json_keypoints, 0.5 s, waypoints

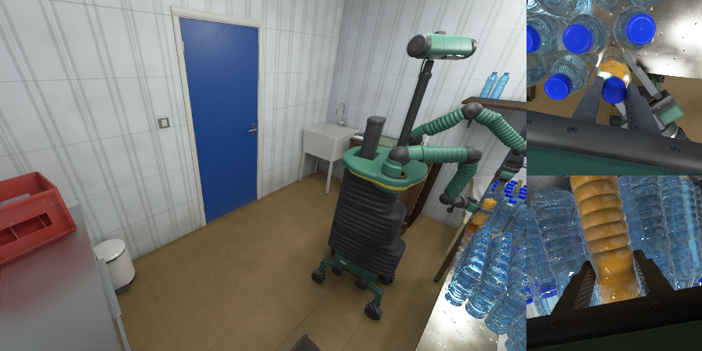R 545 177 115, 77 59 -24, -61 79 0, 52. L 547 178 231, 0 0 -100, -24 -97 0, 30. Base. Camera 194 -1516 891, -56 68 -47, 76 64 2
{"right": {"points": [452.5, 105.9, 143.0, 566.9, 148.5, 114.6, 522.9, 205.7, 114.7]}, "left": {"points": [546.6, 178.1, 351.4, 540.7, 153.7, 231.4, 553.0, 202.4, 231.4]}, "base": [0.0, 0.0, 0.000]}

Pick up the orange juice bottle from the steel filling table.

{"right": {"points": [453.3, 106.4, 143.9, 565.1, 151.9, 114.4, 526.1, 202.6, 114.3]}, "left": {"points": [546.7, 178.4, 346.7, 542.8, 168.8, 226.8, 550.6, 187.2, 226.7]}, "base": [-0.4, 0.4, -0.001]}
